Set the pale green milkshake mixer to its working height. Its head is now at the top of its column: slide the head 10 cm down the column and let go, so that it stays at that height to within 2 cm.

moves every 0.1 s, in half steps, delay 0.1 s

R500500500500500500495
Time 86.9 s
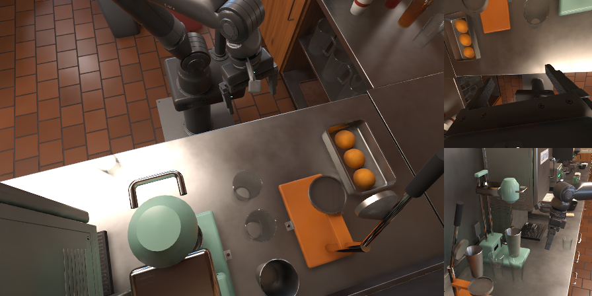C568 R526646341523596482410513458110e433611411

R495494496501504497500
R488484489499512496485
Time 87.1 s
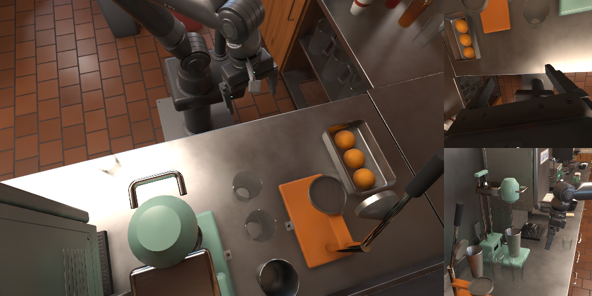C568 R526646341523596482410513458110e433611411

R479470478500522493500
R473460470502530492484
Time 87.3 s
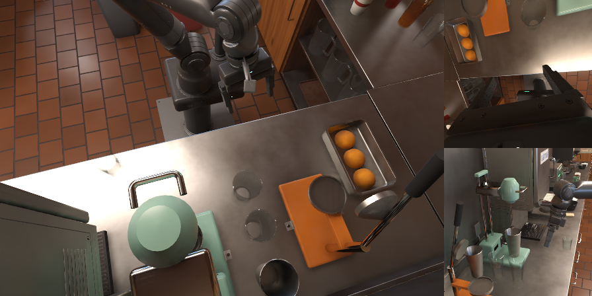C568 R524644340524595480408515463096e433611412

R467454464502534489500
R463454462501536487488
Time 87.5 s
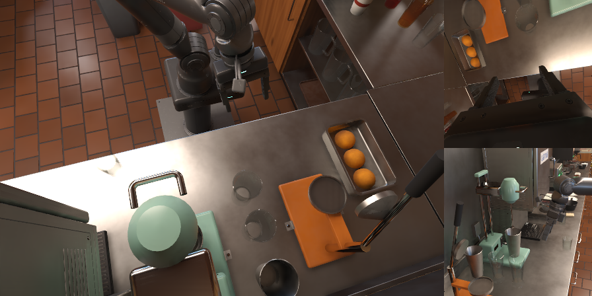C568 R521640336525594479405519474085e434611413

R462454460501536487500
R463456462502536489489
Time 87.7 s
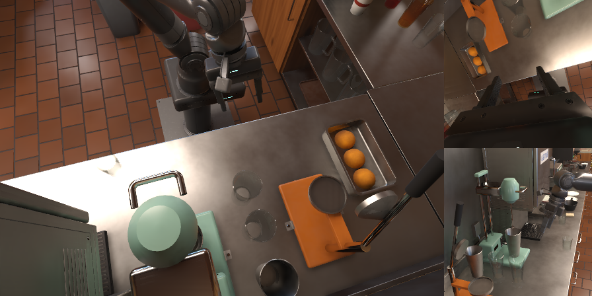C568 R517635332527593476404524487074e434610415

R462456460501536490500
R464456459500536488489
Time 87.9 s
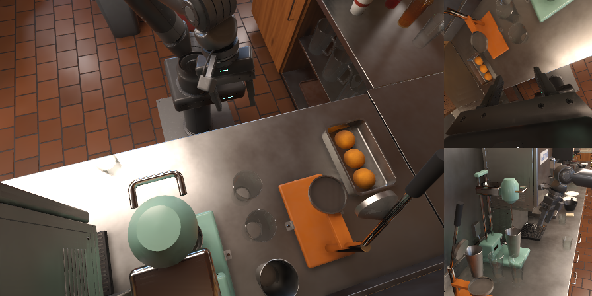C568 R513630328527592473404528500065e436609417

R463458458501536487500
R463460458501536487488
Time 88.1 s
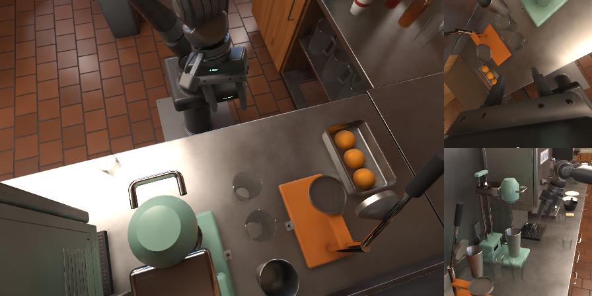C568 R509625324527591469406532513055e438608418

R460462457500536488500
R460462457501536490488
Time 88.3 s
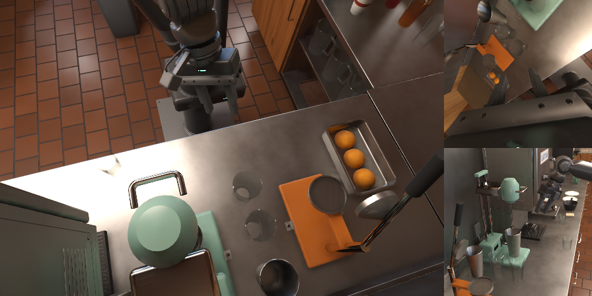C568 R505621319527590466410537525044e440607419

R459462455502536489500e528492491
R461462456501536487489
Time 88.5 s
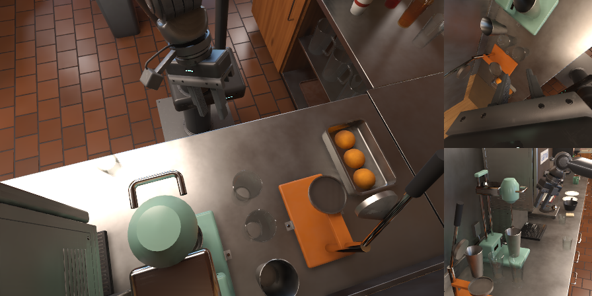C568 R501617314526589463416540537034e443606419

R460464454500536488500
R460466454501536490500
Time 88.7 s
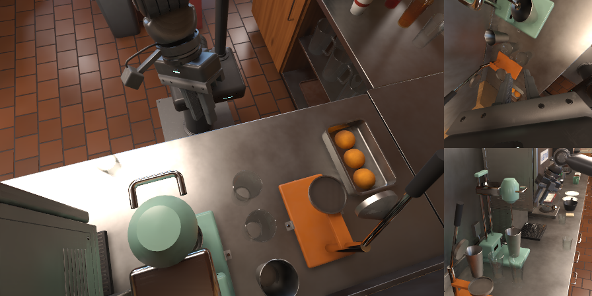C568 R497613310526588460424544548025e446605417

R459470453502536489500
R458470451501536487500
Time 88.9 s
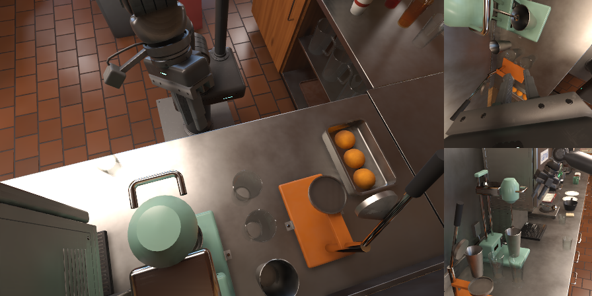C568 R492609305524587457433546558025e450604416

R458470451500536488500
R457472449501536490500
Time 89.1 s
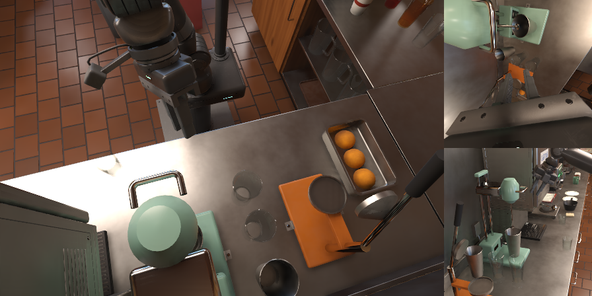C568 R488606300522586455444549566025e452604412

R457476449502536489500
R459478448501536487500
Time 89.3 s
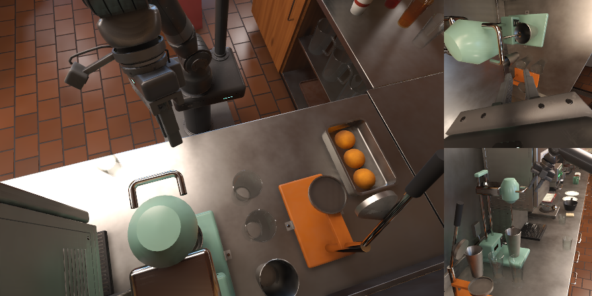C568 R483603294519586453455551573025e453605407

R463480455501532490500
R471484464500524493500
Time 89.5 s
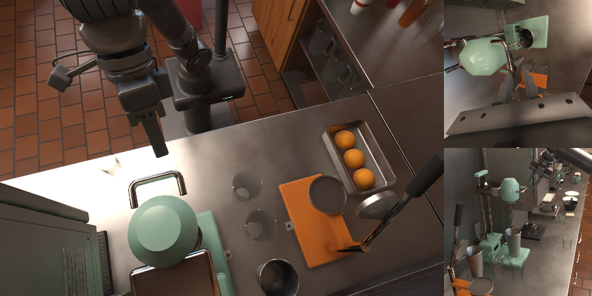C568 R479600289517585451467552579025e453606401

R483490478499516496500
hold
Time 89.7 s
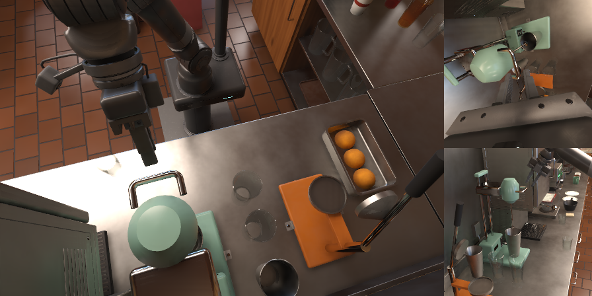C568 R476599286516585450475553581025e453608396

hold
R498500501
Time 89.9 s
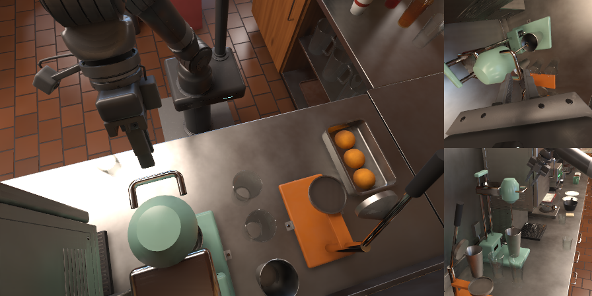C568 R476599285515585449477553581025e453609395

hold
R501508494
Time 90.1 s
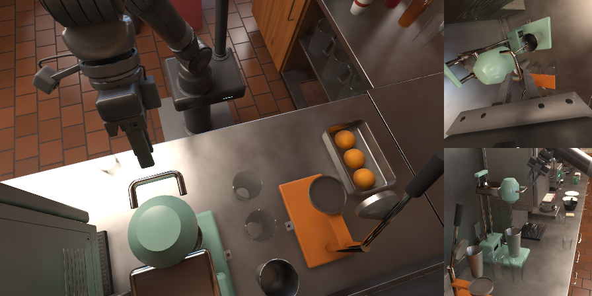C568 R476599285515585449477553581025e453608395

R505524482
R507538474
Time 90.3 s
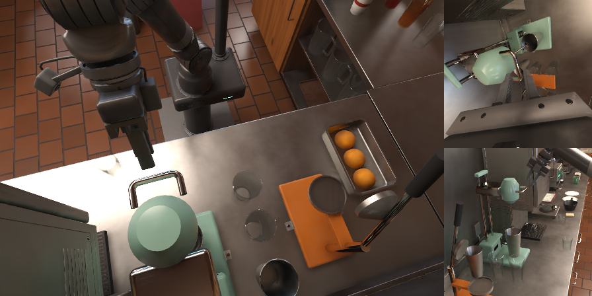C568 R476600284515585449477553581025e453609395

R509544470
R510540475
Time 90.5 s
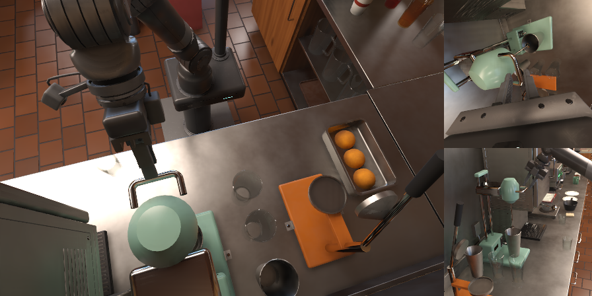C568 R477605281515585449476553581025e452609394

R507534481
R502520489
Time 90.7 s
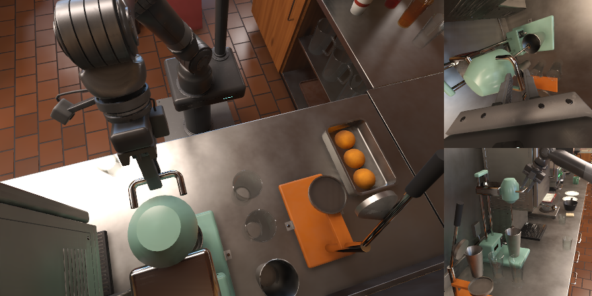C568 R478609279515585449476553581025e451610393

R501508494
hold
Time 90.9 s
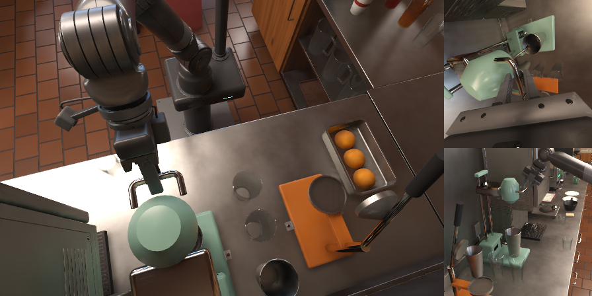C568 R478611277515585449477553581025e450610393

R500498500500500500475
hold
R500500500
hold
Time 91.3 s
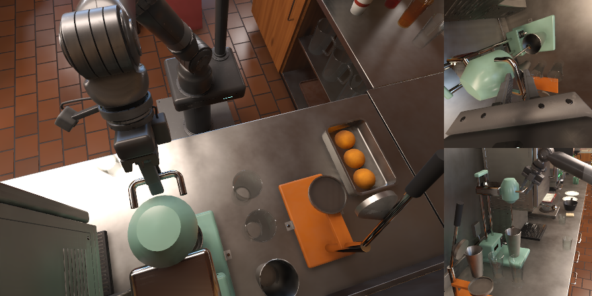C568 R478610277515585449477553581025e451610393

hold
hold
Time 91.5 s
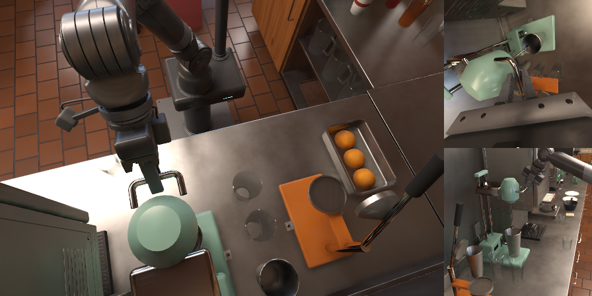C568 R478611277515585449477553581015e450610393

hold
hold
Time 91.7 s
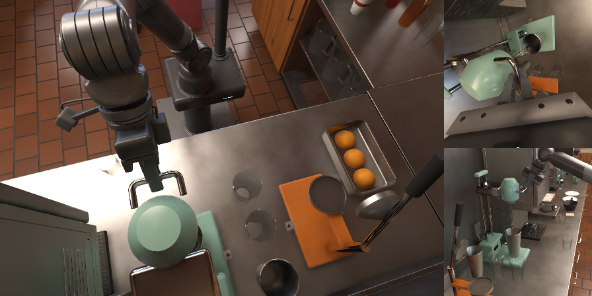C568 R478611278515585449476553581012e450610393

R500514500
R500530500e499492520
